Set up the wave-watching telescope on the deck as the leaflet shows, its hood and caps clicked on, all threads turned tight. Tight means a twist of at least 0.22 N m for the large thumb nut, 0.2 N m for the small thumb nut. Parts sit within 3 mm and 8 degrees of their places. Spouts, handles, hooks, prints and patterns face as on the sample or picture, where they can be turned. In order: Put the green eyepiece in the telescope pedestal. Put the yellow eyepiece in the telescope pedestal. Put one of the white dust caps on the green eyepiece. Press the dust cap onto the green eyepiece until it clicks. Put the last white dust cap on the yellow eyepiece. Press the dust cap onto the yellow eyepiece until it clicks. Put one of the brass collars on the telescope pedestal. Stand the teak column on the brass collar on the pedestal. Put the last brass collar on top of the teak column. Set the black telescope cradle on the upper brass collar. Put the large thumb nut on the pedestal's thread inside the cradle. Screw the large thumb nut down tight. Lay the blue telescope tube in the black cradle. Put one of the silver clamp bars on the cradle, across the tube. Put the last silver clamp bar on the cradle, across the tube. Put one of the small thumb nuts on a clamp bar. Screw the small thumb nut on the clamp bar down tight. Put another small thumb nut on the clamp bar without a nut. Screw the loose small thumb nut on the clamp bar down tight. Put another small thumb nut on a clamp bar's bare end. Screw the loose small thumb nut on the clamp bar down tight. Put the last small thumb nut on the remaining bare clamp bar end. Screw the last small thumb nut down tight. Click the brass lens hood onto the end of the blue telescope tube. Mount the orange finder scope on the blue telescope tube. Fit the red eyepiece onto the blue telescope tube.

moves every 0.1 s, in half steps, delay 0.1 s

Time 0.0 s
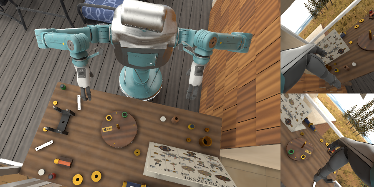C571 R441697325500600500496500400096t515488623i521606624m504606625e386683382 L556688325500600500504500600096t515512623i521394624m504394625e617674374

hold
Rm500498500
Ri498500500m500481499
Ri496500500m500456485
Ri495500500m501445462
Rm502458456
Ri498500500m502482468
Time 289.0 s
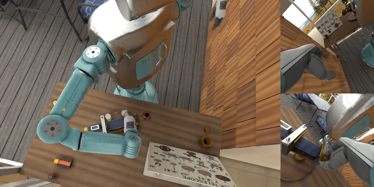C571 R488725282500600500496500600014t515527625i515567626m506544574e426657268 L607707432500600500496500600033t515486624i515420625m506456574e553633490

R500500500500508500500t501507498i501493498
R500502500500514500500t502521493i503479493m500500498
R498502501500522500500t504534485i506467484m500500497
R498500501500530500500t504537483i506465482
R500500500500532500500t506537483i507464482m500500497
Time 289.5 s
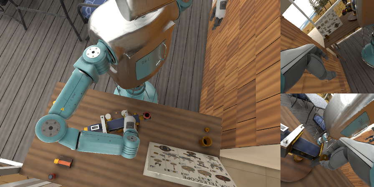C571 R488725282500600500506500600010t514529624i515564625m506544572e424657269 L607707432500600500496500600033t515486624i515420625m506456574e553633490

R500500500500534500500m500500497
R500500500500534500500m500500497
R500500500500534500500m500500497
R500500500500534500500
R500500500500534500500t509537483i506465483m500500497
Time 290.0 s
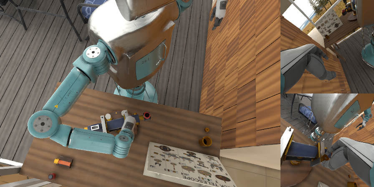C571 R487725282500600500535500594009t512530624i516564625m506544568e417658273 L607707432500600500496500600033t515486624i515420625m506456574e553633490

R502500499500534500500
R502500499499534498500t511537483m500500497
R502500499499534498500
R500500500500534500500
R500500500502534499500t510538482m500501499
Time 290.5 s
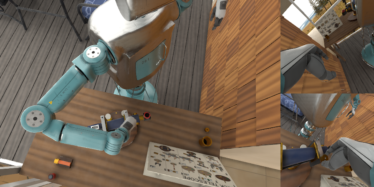C571 R488725282500600500561500579009t512530624i517563625m506544564e409660278 L607707432500600500496500600033t515486624i515420625m506456574e553633490

R500500500500534500500
R500500500500534500500
R500500500500534500500t511537482
R500500500500534500500
R500500500500532500500
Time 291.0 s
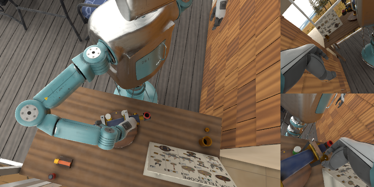C571 R487725282500600500582500558009t511530624i517564625m506545563e403660284 L607707432500600500496500600033t515486624i515420625m506456574e553633490

R500500500500524500500t513537482
R500500500500516500500
R502500499500514500500
R500500500500512500500e492506512
R500500500500512500500t515538482i505466483
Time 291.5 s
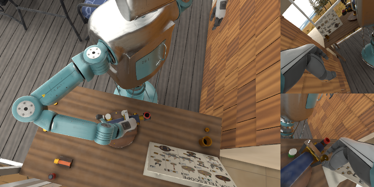C571 R488725282500600501591500541009t511530624i517563625m506545563e400661287 L607707432500600500496500600033t515486624i515420625m506456574e553633490

R500500500500512500500
R500500500500512500500
R500500500500512500500
R500500500500514500500
R500500500500514500500
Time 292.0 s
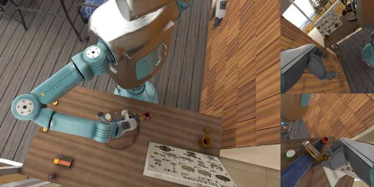C571 R487725282500600501595500532009t511530624i516563625m506545563e398662289 L607707432500600500496500600033t515486624i515420625m506456574e553633490

R500500500500500500500t516538481
hold
hold
hold
hold
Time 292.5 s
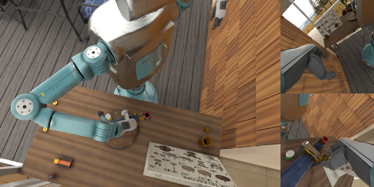C571 R488725282500600501595500530010t513530624i516564625m506545563e398662289 L607707432500600500496500600033t515486624i515420625m506456574e553633490

hold
R500500500500510500500
R500500500500516500500
R499500503500520500500
R500500509502518499500t513537481i507468484
R500500509500512500500
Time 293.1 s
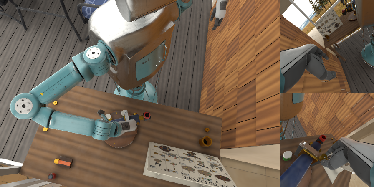C571 R488725281500600500598500521009t515531624i515563625m506545563e397662290 L607707431500600500496500600033t515486624i515420625m506456574e553633490

hold
hold
R500498509503502501500
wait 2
R498500510t508520493i503483494
R498502510t500501500i500499500
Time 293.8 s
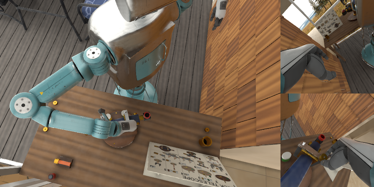C571 R488725281500600500598500518008t515530624i515563625m506545563e397662291 L607707431500600500496500600033t515486624i515420625m506456574e553633490

Rt500499500i500501500
R499500507t501499500i500501500
R500498504t502499500i500501500
R499496503t502499500i500502500
R499486503t502492500i500509500m500499504
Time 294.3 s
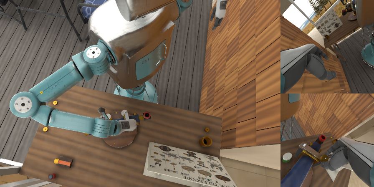C571 R488725282500600501599500517014t513526624i515566625m506545563e396662291 L607707432500600500496500600033t515486624i515420625m506456574e553633490

R500476500t502491500i500510500
R500474500t501493500i500506500m500500507
R500480500t500498500i500501500m500500506
R500488500t500501500i500498500m500500506
Rm500500504
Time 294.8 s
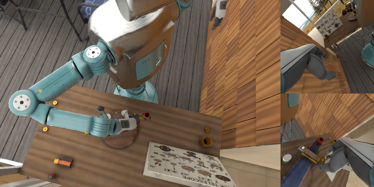C571 R487720282500600501599500517026t515519624i515575625m506544571e396662292 L607707432500600500496500600033t515486624i515420625m506456574e553633490

Ri500499500
hold
Rm500500501
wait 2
R526492504500498500500t500499500i500501500
R556486508500496500500
R586488510500496500500
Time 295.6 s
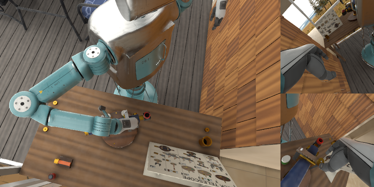C571 R491719283500600501598500518024t515520624i515574625m506544574e397661291 L607707432500600500496500600033t515486624i515420625m506456574e553633490

R604494512500496500500
R614506515500496500500
R615516516500496500500e623480423
R612528515499496498500
R609538513
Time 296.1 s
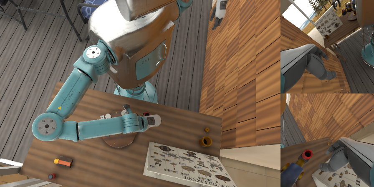C571 R518720286499600501598500522025t515519624i515575625m506544574e422657270 L607707432500600500496500600033t515486624i515420625m506456574e553633490

R605550514499496498500
R602554513499496498500
R600560512499496498500
R597564511499496498500
R594566510499496498500e604538508
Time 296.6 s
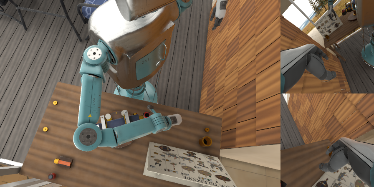C571 R542732290500600501597500525025t515519624i515575625m506544574e454661262 L607707432500600500496500600033t515486624i515420625m506456574e553633490

R592570509497496499500e604538517
R590572510e601540525
R590574510500496500500e594548534
R589574508499496498500e590554543
R584572506499496498500
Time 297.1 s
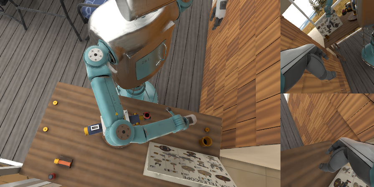C571 R566749293499600501596501528025t515519624i515575625m506544574e481672267 L607707432500600500496500600033t515486624i515420625m506456574e553633490

R566560505497496499500
R547544501
R523524498
R507508497499500498500
hold
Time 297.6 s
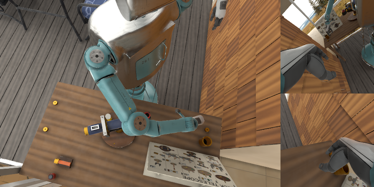C571 R581763295500600500595500531025t515519624i515575625m506544574e495683278 L607707432500600500496500600033t515486624i515420625m506456574e553633490

hold
hold
B503502500
B513509500
R502502499 B527519500
B537526499
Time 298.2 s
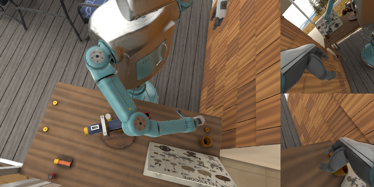C571 R582762295500600500595500531025t515519624i515575625m506544574e498683277 L608707432500600500496500600033t515486624i515420625m506456574e555633489

B542529499
B540528499
B532523500
B519514500
hold
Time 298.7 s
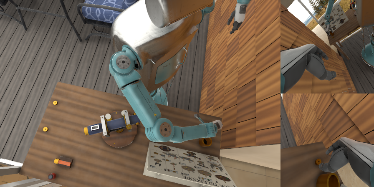C571 R608763289500600500595500531025t515519624i515575625m506544574e521683272 L634707425500600500496500600033t515486624i515420625m506456574e580633484

hold
hold
hold
hold
hold
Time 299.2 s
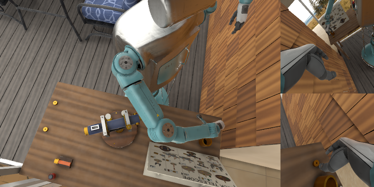C571 R609763288500600500595500531025t515519624i515575625m506544574e523683272 L635707425500600500496500600033t515486624i515420625m506456574e581633483

hold
hold
hold
R499514498
R498528495
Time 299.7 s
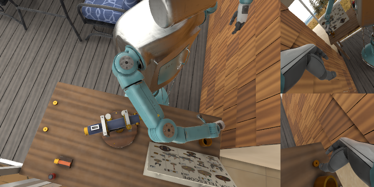C571 R610763288500600500595500531025t515519624i515575625m506544574e523683272 L636707425500600500496500600033t515486624i515420625m506456574e581633483

R498536495
R498532496
R499520498
hold
R500500500
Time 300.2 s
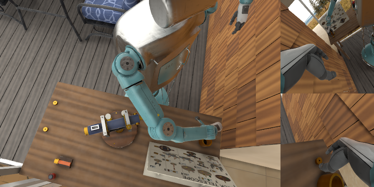C571 R609770287500600500595500531025t515519624i515575625m506544574e523688274 L636707425500600500496500600033t515486624i515420625m506456574e581633483

hold
hold
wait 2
R500520500501502502500
R501540502t500503500i500497500
R502550504t500508500i500491500
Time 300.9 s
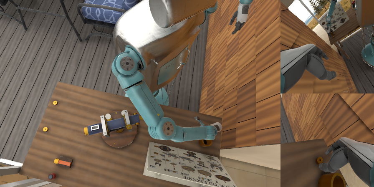C571 R609772287499600500595501530025t515519624i515575625m506544574e524689275 L636707425500600500496500600033t515486624i515420625m506456574e581633483

R501544502t500512500i500488500
R500528500t500511500i501489500
Rt500503499i500496499
Rt500506498i501493498m500500498
Rt501512496i502488496m500500497
Rm500500497
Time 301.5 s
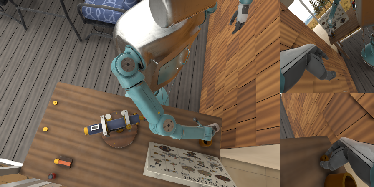C571 R609779288499600500595500530012t515527624i515565625m506544574e525696280 L636707425500600500496500600033t515486624i515420625m506456574e581633483

Rt501513497i502488496m500500497
Rm500500497
R500488500m500500497
R500466500m500500497
R496450495500494500500e488464468
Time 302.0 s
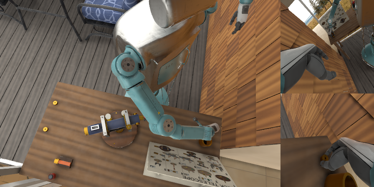C571 R609779288499600500595501530011t515528624i516564625m506544569e525695280 L636707425500600500496500600033t515486624i515420625m506456574e581633483

R482448490502482499500i501488497m500500497e480466465
R467440484502472499500e463470462
R450424476500466500500m500500497e446466454
R439414471500464500500e438460451
R433412469500462500500e438458455
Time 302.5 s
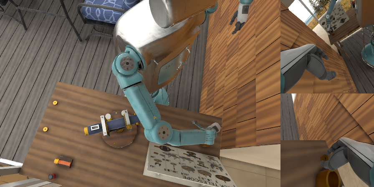C571 R603764285500600500589500546011t515529624i515565625m506544565e518686270 L636707425500600500496500600033t515486624i515420625m506456574e581633483

R431412469503462501500m500501499e442458463
R431414469501462502500
R431414468501462502500
R430416466501462502500
R427418465503462501500
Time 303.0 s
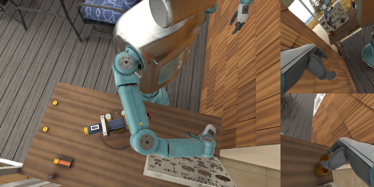C571 R585742277500600500569500572011t515529624i515565625m506545563e502676260 L636707425500600500496500600033t515486624i515420625m506456574e581633483

R425420466501462502500
R423422465500464500500e457460487
R420424464501464502500e458460490
R419432462501462502500e466468493
R425442464501462502500e468472497
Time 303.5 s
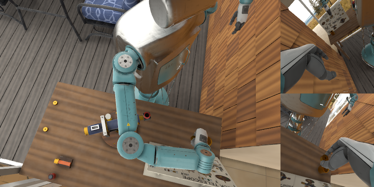C571 R566721268500600500542500591011t515529624i515565625m506545563e490667257 L636707425500600500496500600033t515486624i515420625m506456574e581633483

R439460471501466502500
R461478482501472502500
R482492490501482502500
hold
hold
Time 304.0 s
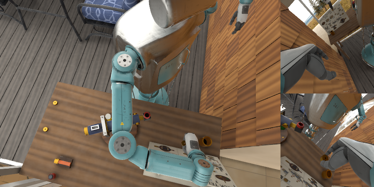C571 R553712261500600501517499599011t515529624i515565625m506545563e486663256 L636707425500600500496500600033t515486624i515420625m506456574e581633483

hold
B499500499
B497499493
B493498482
B487496468
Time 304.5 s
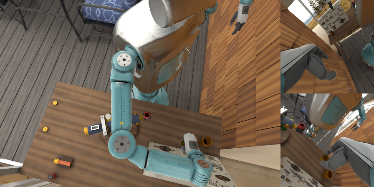C571 R551712261499600501518500598011t515529624i515565625m506545563e485663257 L636707424500600500498500600033t515486624i515420625m506456574e582633483

B481495456
R496498502 B477494445
B474494437
B471494430
B470493426
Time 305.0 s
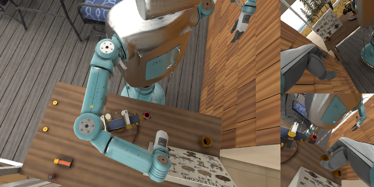C571 R517712265500600501536500593011t515529624i515565625m506545563e455663271 L632707408500600500517500599033t515486624i515420625m506456574e590633477

B469493425
R500500500500498500500 B469493426
B471494429
B473494435
B476494443
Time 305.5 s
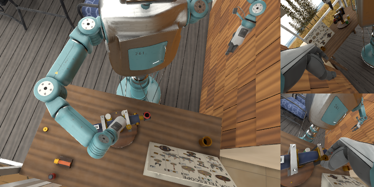C571 R473712281500600501560500580011t515529624i515565625m506545563e415663304 L623707387500600500543500590033t515486624i515420625m506456574e601633465

B481495453
B486497464
B491498477
B496499490
hold
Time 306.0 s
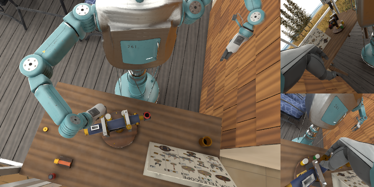C571 R453712294500600501571500571011t515529624i515565625m506545563e396663329 L616707378500600500556500583033t515486624i515420625m506456574e606633457

hold
hold
hold
hold
R496516502500490500500
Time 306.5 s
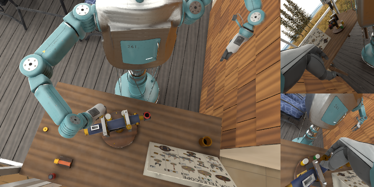C571 R453712294500600501571500571011t515529624i515565625m506545563e396663329 L616707378500600500556500583033t515486624i515420625m506456574e606633457

R494532505500480500500
R494538505500476500500
R497530503498480501500
R500518500498488501500
hold
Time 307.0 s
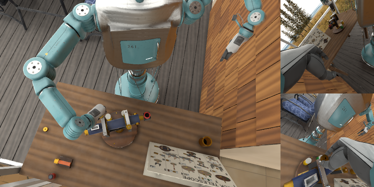C571 R452719295500600500560500580011t515529624i515565625m506545563e398665328 L616707378500600500556500583033t515486624i515420625m506456574e606633457

hold
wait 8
R502502499
R503504497
R503508497
R503510497
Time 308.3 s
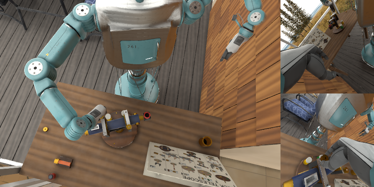C571 R452720294500600500558500581011t515529624i515565625m506545563e399666327 L616707378500600500556500583033t515486624i515420625m506456574e606633457

R502510499
R500510500
R500512500
R500512500
R500510500
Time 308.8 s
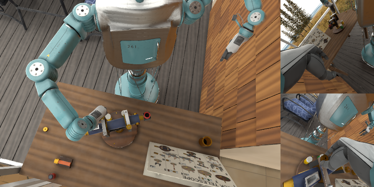C571 R452723294500600500558500581011t515529624i515565625m506545563e399667327 L616707378500600500556500583033t515486624i515420625m506456574e606633457

R500510500
R500508500
hold
R500500500
hold
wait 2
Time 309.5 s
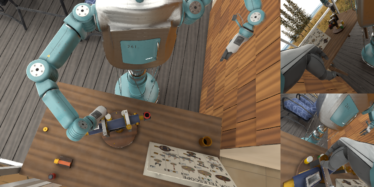C571 R452724294500600500558500581011t516529624i515565625m506545563e400668327 L616707378500600500556500583033t515486624i515420625m506456574e606633457

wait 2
R502500499502524499500t502515496i502484495
R502500499500552500500
R499500498500582500500t502516495
R499502498500600500500e428494559
R499500498500610500500
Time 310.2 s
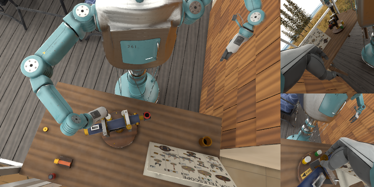C571 R452724294499600501586500550011t516529624i515564625m506545563e393669332 L616707378500600500556500583033t515486624i515420625m506456574e606633457

R500500500497612499500
R500500500499604498500
R500500500500596500500
R500502500500590500500
R500502500500586500500
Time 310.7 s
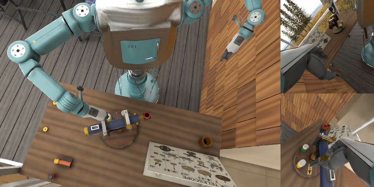C571 R452724294499600500592501462011t516529624i515564625m506545563e378666347 L616707378500600500556500583033t515486624i515420625m506456574e606633457

R500502500499584498500
R500502500500588500500
R500500500500592500500
R501500497500598500500
R501500497500606500500e545520445
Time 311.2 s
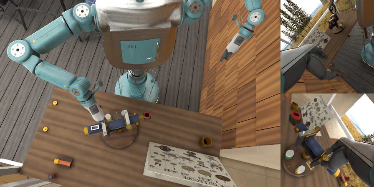C571 R452724294500600501540501408011t515529624i515565625m506545563e376666349 L616707378500600500556500583033t515486624i515420625m506456574e606633457

R500500500498612501500
R500500500499614503500
R501500497501616502500e589528425
R502500499501616502500e593504428
R500500500501606502500t501509498i501491498e584476438
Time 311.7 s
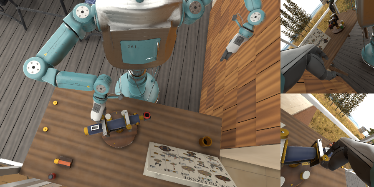C571 R452724294501600500445501416011t515529624i515564625m506545563e392673333 L616707378500600500556500583033t515486624i515420625m506456574e606633457

R500500500502586504500t500501500i500499500e569466454
R500498500502558504500t501499500i500501500e546468471
R500500500501530502500t501499500i500501500
Rt501498500i500502500
Rt501498500i500502500
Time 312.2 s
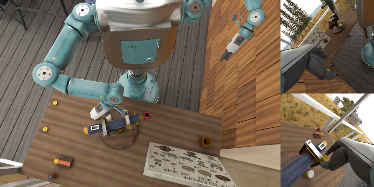C571 R452724294500600500410500457014t515527624i515567626m506545563e406667323 L616707378500600500556500583033t515486624i515420625m506456574e606633457

Rt500493500i500506500m500500502
Rt500494500m500500506
Rt500496500
R500500500500498500500m500500506
R500500500500486500500m500499505e492484501
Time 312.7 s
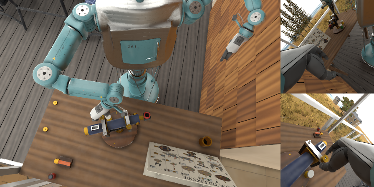C571 R452724294500600500410500457023t515521624i515573626m506545568e406667323 L616707378500600500556500583033t515486624i515420625m506456574e606633457

R503502501500470500500m500500502
R500502500500440500500m500500502
R500502500501414497500m500500502e439478534
R498500501499398498500
R501500502500396500500
